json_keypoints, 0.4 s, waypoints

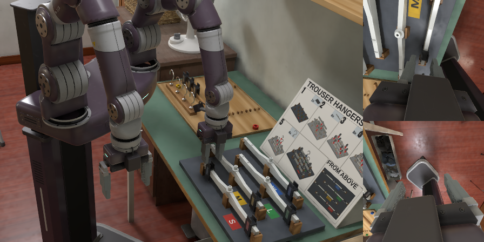R 311 -279 211, 0 0 -100, -52 -85 0, 94. L 395 68 109, 0 0 -100, -63 -78 0, 36. Base. Camera 780 -980 931, -36 76 -53, 89 46 6
{"right": {"points": [311.3, -279.5, 330.9, 340.5, -230.5, 210.9, 280.9, -327.7, 210.8]}, "left": {"points": [394.3, 67.9, 228.8, 376.9, 46.0, 108.8, 412.4, 89.6, 108.9]}, "base": [0.0, 0.0, 0.000]}

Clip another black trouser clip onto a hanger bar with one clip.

{"right": {"points": [311.0, -279.3, 331.0, 340.3, -230.3, 211.0, 280.7, -327.5, 211.0]}, "left": {"points": [369.1, 137.7, 269.8, 351.2, 116.0, 149.8, 386.7, 159.6, 149.8]}, "base": [-0.2, 0.1, 0.000]}
